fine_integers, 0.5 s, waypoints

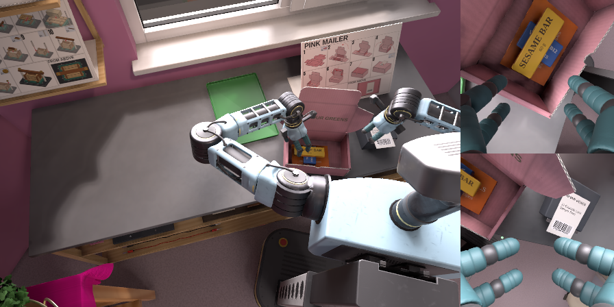R 438 -48 1009, 19 -6 -98, 70 -69 18, 30, tips 19 -24 109, 19 23 109, -19 23 109, -19 -23 109. L 380 205 904, -8 -28 -96, -73 -63 25, 66, tips 19 41 131, 19 -41 131, -19 -41 131, -19 41 131. Base. Camera -185 318 1956, 41 10 -91, 23 -97 -1
43811,-4783,100928,27671,11633,2237,3024,1857,-2351,10884,1857,2293,10890,-1857,2286,10910,-1857,-2296,10869,37952,20537,90392,26030,-11611,555,6596,1852,4139,13130,1857,-4077,13090,-1857,-4083,13101,-1857,4072,13076,0,0,0

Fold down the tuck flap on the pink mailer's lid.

50032,5678,107836,22018,18429,4038,3041,1857,-2359,10877,1857,2354,10873,-1857,2344,10892,-1857,-2363,10869,35589,25675,88883,25013,-2537,647,6605,1852,4126,13141,1857,-4107,13091,-1857,-4070,13095,-1857,4099,13077,-5,7,1
